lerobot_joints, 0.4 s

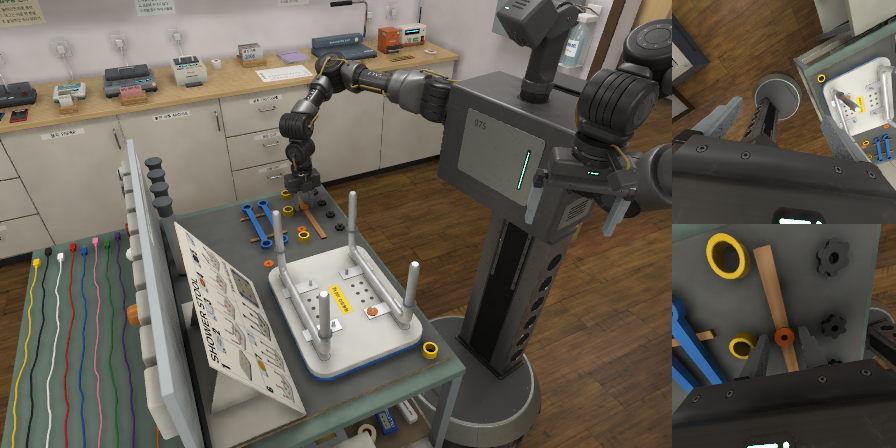R joints 98 76 -123 109 -65 -6 40, 375 -523 30, 0 0 -100, -99 15 0, 41. L joints 160 45 -107 136 -79 58 -141, 302 280 437, 0 0 -100, 64 -76 0, 110. Torso joints 731. Base. Camera 937 553 876, -43 -67 -61, -84 54 -1
{"right_j1.pos": 97.8, "right_j2.pos": 76.0, "right_j3.pos": -122.9, "right_j4.pos": 108.8, "right_j5.pos": -65.3, "right_j6.pos": -6.1, "right_j7.pos": 39.7, "right_grip.pos": 37, "left_j1.pos": 159.9, "left_j2.pos": 44.8, "left_j3.pos": -107.2, "left_j4.pos": 135.7, "left_j5.pos": -78.6, "left_j6.pos": 57.8, "left_j7.pos": -140.7, "left_grip.pos": 100, "t1.pos": 731.2, "forward.pos": 0.0, "left.pos": 0.0, "turn_left.pos": 0.0}

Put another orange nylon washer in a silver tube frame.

{"right_j1.pos": 97.7, "right_j2.pos": 76.1, "right_j3.pos": -123.0, "right_j4.pos": 109.0, "right_j5.pos": -65.2, "right_j6.pos": -6.2, "right_j7.pos": 39.7, "right_grip.pos": 1, "left_j1.pos": 159.9, "left_j2.pos": 44.7, "left_j3.pos": -107.2, "left_j4.pos": 135.7, "left_j5.pos": -78.5, "left_j6.pos": 57.9, "left_j7.pos": -140.6, "left_grip.pos": 100, "t1.pos": 731.1, "forward.pos": -0.1, "left.pos": 0.0, "turn_left.pos": 0.0}
